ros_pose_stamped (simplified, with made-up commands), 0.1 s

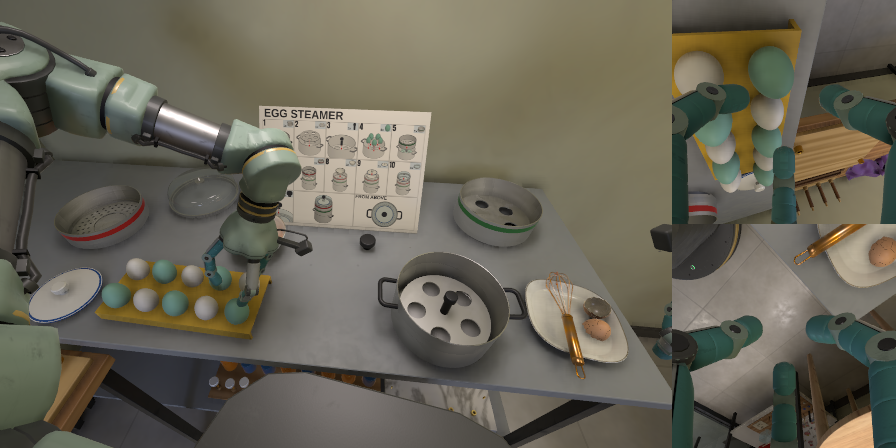R 351 -348 217, 0 0 -100, 41 -91 0, 36, tips 0 -26 146, 22 13 147, -22 13 147. L 357 262 121, -33 26 -91, -76 -65 9, 55, tips 0 36 146, 31 -18 147, -31 -18 147. Base. Head 14 44. Camera 105 19 566, 70 17 -70, 24 -97 0
right_pose: {position: {x: 0.3509, y: -0.3478, z: 0.2174}, orientation: {x: -0.978, y: -0.211, z: 0.002, w: 0.001}}
right_gripper: {position: 0.0358}
right_thumb: {thumb_x: 0.0000, thumb_y: -0.0257, thumb_z: 0.1463}
right_index: {index_x: 0.0223, index_y: 0.0133, index_z: 0.1469}
right_middle: {middle_x: -0.0225, middle_y: 0.0132, middle_z: 0.1469}
left_pose: {position: {x: 0.3566, y: 0.2623, z: 0.1210}, orientation: {x: -0.883, y: 0.416, z: 0.212, w: 0.049}}
left_gripper: {position: 0.0553}
left_thumb: {thumb_x: 0.0000, thumb_y: 0.0360, thumb_z: 0.1465}
left_index: {index_x: 0.0309, index_y: -0.0178, index_z: 0.1469}
left_middle: {middle_x: -0.0306, middle_y: -0.0177, middle_z: 0.1469}
base: {forward: 0.0000, left: 0.0000, turn_left: 0.000}
head: {pan: 0.243, tilt: 0.769}

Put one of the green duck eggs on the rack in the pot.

right_pose: {position: {x: 0.3508, y: -0.3479, z: 0.2174}, orientation: {x: -0.978, y: -0.211, z: 0.002, w: 0.000}}
right_gripper: {position: 0.0354}
right_thumb: {thumb_x: 0.0000, thumb_y: -0.0255, thumb_z: 0.1462}
right_index: {index_x: 0.0218, index_y: 0.0134, index_z: 0.1461}
right_middle: {middle_x: -0.0219, middle_y: 0.0127, middle_z: 0.1461}
left_pose: {position: {x: 0.3556, y: 0.2658, z: 0.1091}, orientation: {x: -0.883, y: 0.416, z: 0.212, w: 0.050}}
left_thumb: {thumb_x: 0.0000, thumb_y: 0.0358, thumb_z: 0.1469}
left_index: {index_x: 0.0309, index_y: -0.0179, index_z: 0.1469}
left_middle: {middle_x: -0.0305, middle_y: -0.0176, middle_z: 0.1468}
base: {forward: 0.0000, left: -0.0002, turn_left: 0.000}
